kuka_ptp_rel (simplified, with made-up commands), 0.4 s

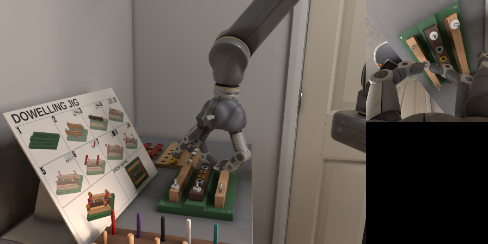R joints -34 26 -40 123 11 41 22, 509 -24 961, 5 -7 -100, 60 -79 9, 11, tips 0 -20 158, 30 114 166, 0 15 160, -30 113 166. Torso joints 799. Base. Camera 743 673 1243, -20 -95 -23, -98 20 2

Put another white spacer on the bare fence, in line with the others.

PTP_REL {A1 -5.70, A2 1.16, A3 -1.45, A4 -0.94, A5 1.33, A6 1.35, A7 3.67}
GRIP(7.2)
